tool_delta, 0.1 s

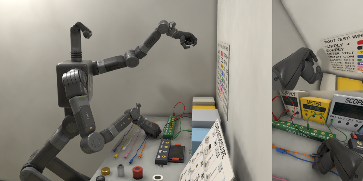R 75 592 1438, 9 87 48, 97 3 -24, 7, tips 18 29 106, 18 59 108, 7 43 75, -10 40 66, -22 39 60. L 345 80 1575, 39 90 -18, -89 33 -32, 8, tips 18 -30 106, 18 -64 108, 6 -43 74, -10 -40 66, -22 -39 59. Base. Camera 1339, -1 21 98, 100 5 0

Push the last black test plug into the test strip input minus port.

R497501504500499500498t499501501i500495500m500500500r500500501l500500501 L500500500500500500501t500500500i500500499m500500500r500500499l500500500 B500500500
